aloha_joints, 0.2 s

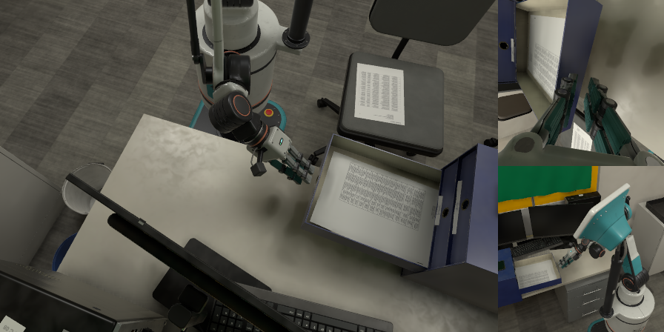R joints -20 28 162 48 73 15, 437 334 112, 4 76 -65, -3 -64 -76, 20. Torso joints 17. Camera 791 285 865, -40 -10 -91, -31 95 3
[-0.342, 0.495, 2.821, 0.831, 1.272, 0.259, 0.16, 0.017]

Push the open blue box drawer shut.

[-0.376, 0.521, 2.830, 0.821, 1.249, 0.283, 0.16, 0.017]
